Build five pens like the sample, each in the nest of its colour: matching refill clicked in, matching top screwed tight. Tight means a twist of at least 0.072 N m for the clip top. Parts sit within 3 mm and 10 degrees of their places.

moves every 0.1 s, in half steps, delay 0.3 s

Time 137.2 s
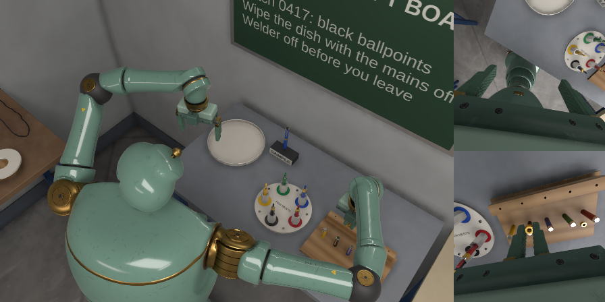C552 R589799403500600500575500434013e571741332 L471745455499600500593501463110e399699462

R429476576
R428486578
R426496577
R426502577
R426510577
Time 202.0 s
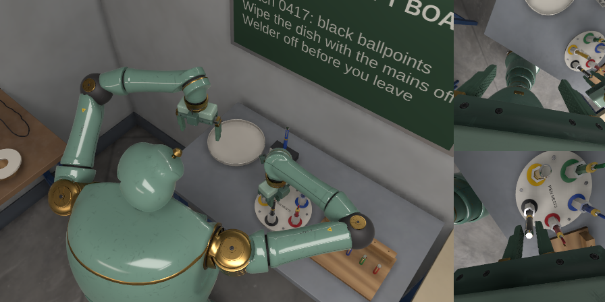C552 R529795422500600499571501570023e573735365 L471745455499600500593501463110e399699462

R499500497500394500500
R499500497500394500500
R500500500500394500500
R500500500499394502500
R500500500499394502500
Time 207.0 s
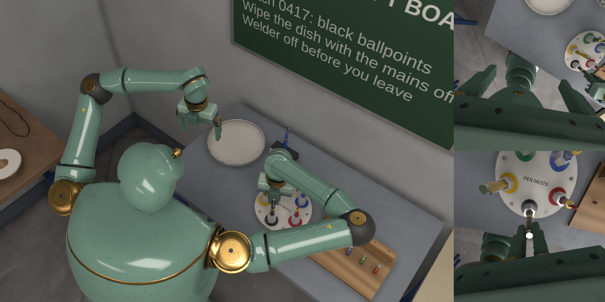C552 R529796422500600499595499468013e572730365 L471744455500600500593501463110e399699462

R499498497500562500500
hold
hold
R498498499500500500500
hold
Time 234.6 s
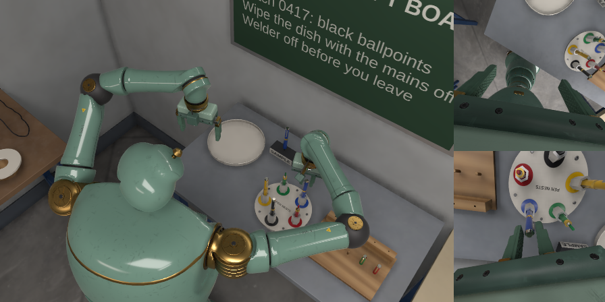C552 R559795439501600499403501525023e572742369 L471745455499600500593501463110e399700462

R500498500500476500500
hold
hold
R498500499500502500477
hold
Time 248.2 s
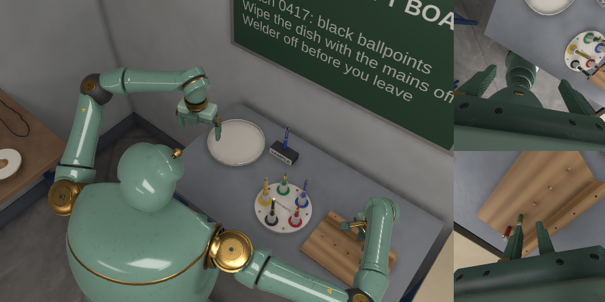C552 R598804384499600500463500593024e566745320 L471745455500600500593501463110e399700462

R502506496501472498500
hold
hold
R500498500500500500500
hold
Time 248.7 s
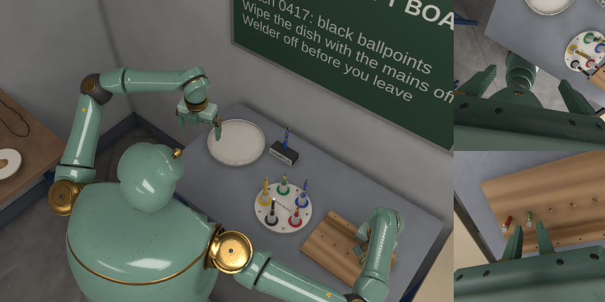C552 R601808380500600500424500566024e565747317 L471745455499600500593501463110e399700462

hold
R500516500
R500536500499500502500
R498544499
R498538499
R498522499
hold
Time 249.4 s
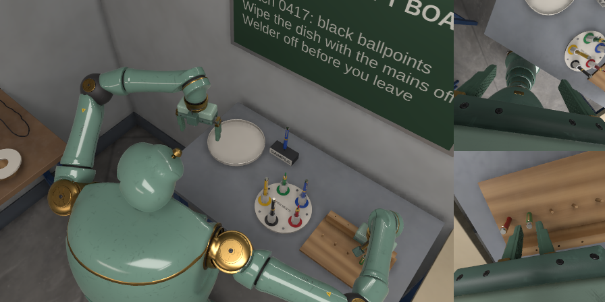C552 R601812380500600500424500565024e565747318 L471745455500600500593501463110e399700462

R500498500
hold
R500498500500500500476
hold
hold
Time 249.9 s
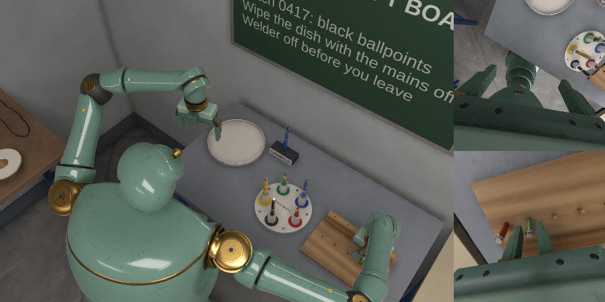C552 R601817380499600500424500565024e565746319 L471745455499600500593501463110e399700462

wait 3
R498474499
R496448504500494500500
R479436525500474500500
R461436547500456500500
R448440564498454499500
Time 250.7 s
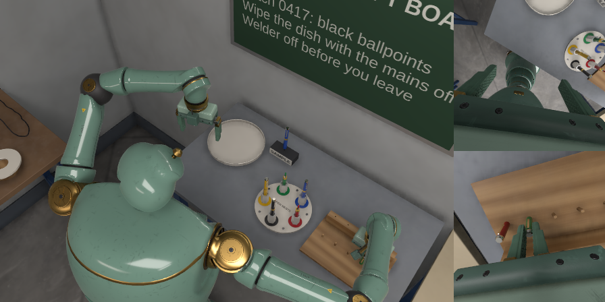C552 R601815380499600500424500565013e565746319 L471745455499600500593501463110e399700462

R443446570500460500500
R439450573499466502500
R438450574499470502500
R438454574500472500500
R438456576502474501500
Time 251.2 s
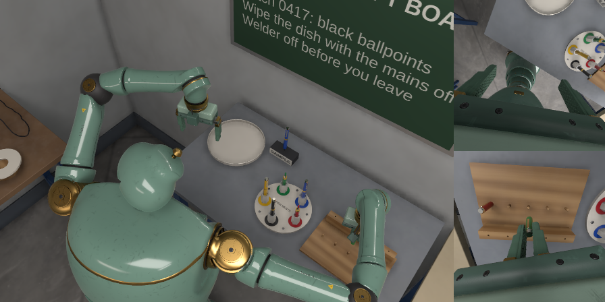C552 R591800392500600500408501538013e568743324 L471745455499600500593501463110e399700462

R437456578502474501500
R438458576500474500500e510464574 Le500500500
R437462578500474500500e505460579
R437464578502474501500e498460580
R434470579502472501500
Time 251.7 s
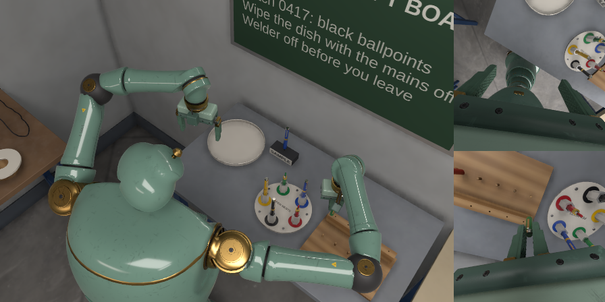C552 R575787413500600499401500513013e573738341 L471745455499600500593501463110e399700462

R434472579502472501500
R433480581502470501500
R433490581502466501500
R438512576502460501500
R446532567502456501500
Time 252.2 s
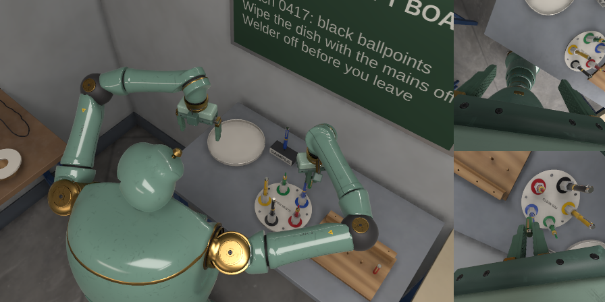C552 R558779434500600499401500488013e572728363 L471745455499600500593501463110e399700462

R463544547503462499500
R482544522503472499500
R495528506502486501500
hold
R501500498
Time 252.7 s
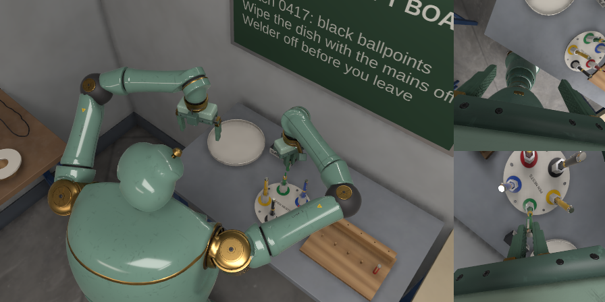C552 R543783452500600499411500455013e567729384 L471745455499600500593501463110e399700462

hold
hold
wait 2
R501500498
hold
hold
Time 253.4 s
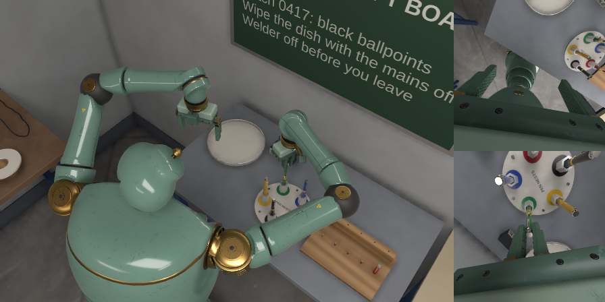C552 R543787453500600500414500449013e567731385 L471745455499600500593501463110e399700462

hold
R498508499
R497520501499500497500
R499526502
R500526500
R501516498
hold
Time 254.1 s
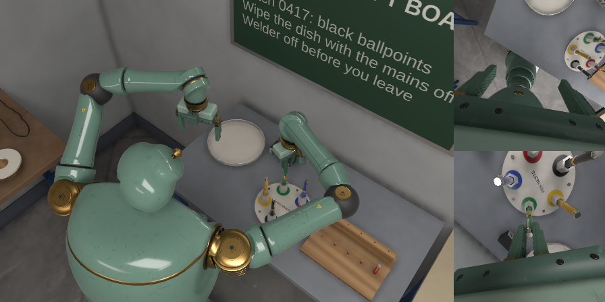C552 R543789453500600500414500449013e567732385 L471745455499600500593501463110e399700462

R498498499
hold
hold
hold
R500500500
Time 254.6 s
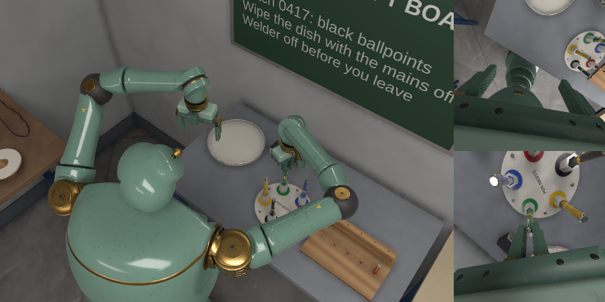C552 R543793453501600500414501449013e567734385 L471745455499600500593501463110e399700462

R498502499
R499506497
R501508498
R500508500
R498506499500508500500e498496504
R498504499500546500500e498484499
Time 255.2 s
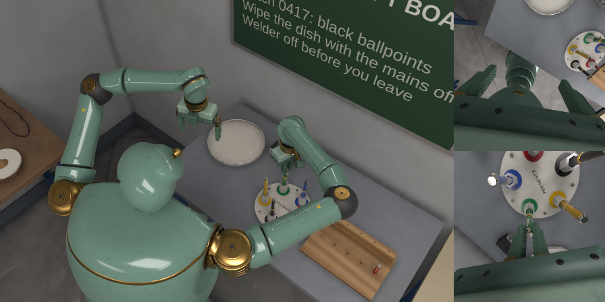C552 R543794453501600500414501449013e567734386 L471745455499600500593501463110e399700462

R500502500500586500500
R500502500500606500500
R500502500500610500500
R498502499500612500500
R498502499503610499500e496472498
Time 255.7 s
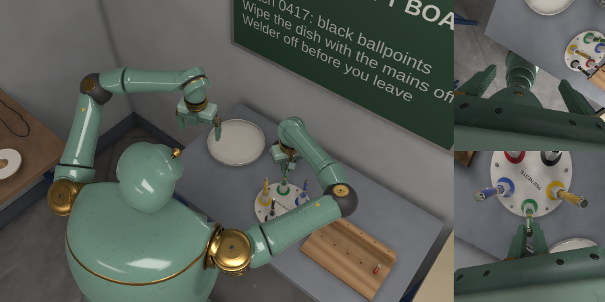C552 R543795453501600499401501489013e566732386 L471745455500600500593501463110e399699462

R498502499501610498500
R500502500500612500500
R500502500500612500500
R498502499502612501500
R498502499502612501500e490474506
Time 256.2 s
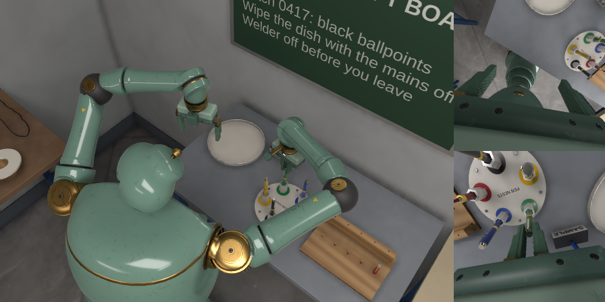C552 R543795453501600499438501579013e565726386 L471745455499600500593501463110e399700462

R498502499500612500500
R500502500500610500500e495486502
R500502500500610500500e501502498
R500502500500610500500
R498502499500610500500e501506503
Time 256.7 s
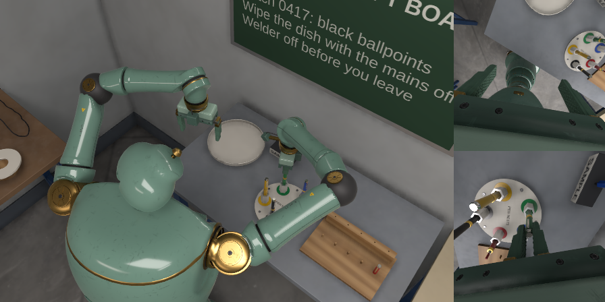C552 R543795453501600499536500593013e563720387 L471745455499600500593501463110e399699462

R498502499500612500500
R500502500502610501500e504506497
R500502500502610501500e504508496
R498502499502612501500
R498502499500612500500e500500500
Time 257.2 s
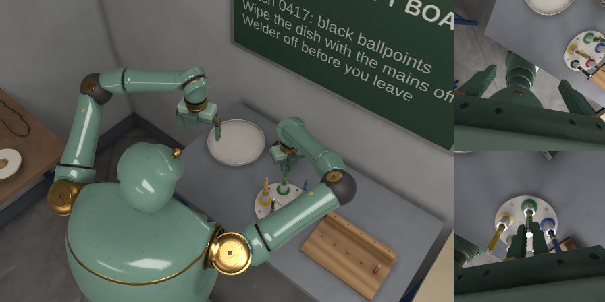C552 R543795453501600499598499519013e563719388 L471745455500600500593501463110e399700462

R498502499500604500510
R500502500502564501500
R500500500502524501500
R498498499500504500500
R498498499500492500500
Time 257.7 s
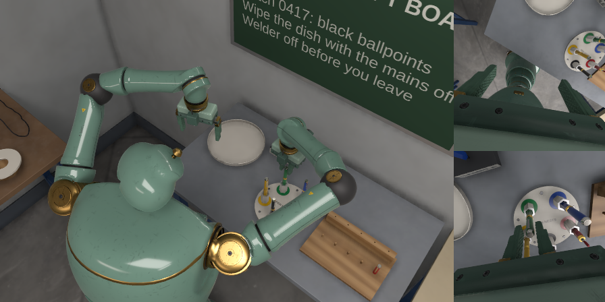C552 R543795453501600499571499430023e563719388 L471745455499600500593501463110e399700462

R500498500500456500500
R500500500500416500500
R501500498500396500500
R501500498500394500500
R498498499500394500500
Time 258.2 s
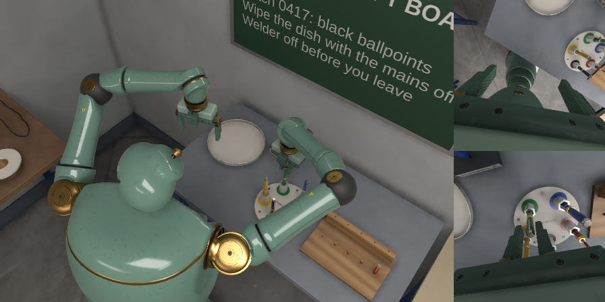C552 R543795453501600499582499443023e563720387 L471745455500600500593501463110e399700462

R498498499500394500500
R500500500500392500500
R501500498498394499500
R498500499498394499500
R498500499500392500500
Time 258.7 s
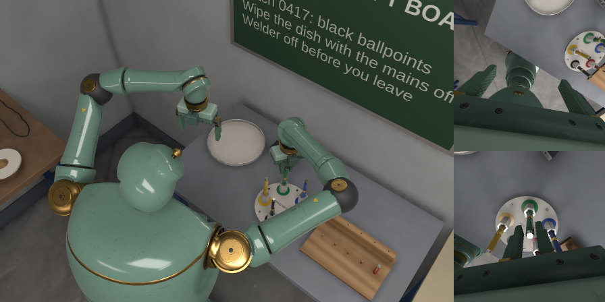C552 R543795453501600499593500536023e565727386 L471745455500600500593501463110e399700462

R500500500500394500500
R501498498500394500500e503518499
R501498498500394500500
R498500499500394500500
R498500499500396500500
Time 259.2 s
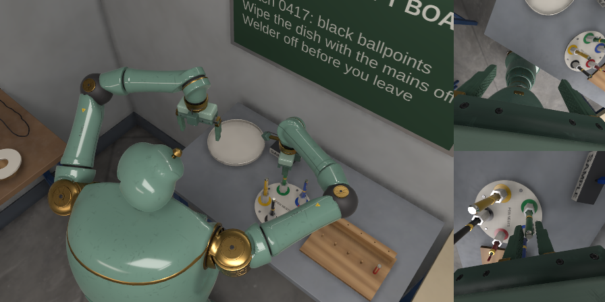C552 R543795453501600499521501598023e566733386 L471745455500600500593501463110e399700462

R500500500500394500500
R500500500500394500500e501514498
R498500499500392500500
R499498497500394500500
R499498497500400500500
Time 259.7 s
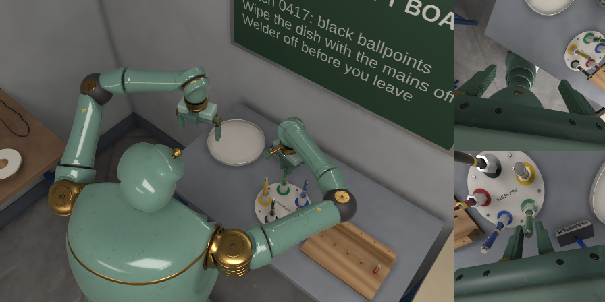C552 R543795453501600499431501572023e567739386 L471745455500600500593501463110e399700462

R500500500500436500500
R500500500500476500500
hold
hold
R498498499500500500478
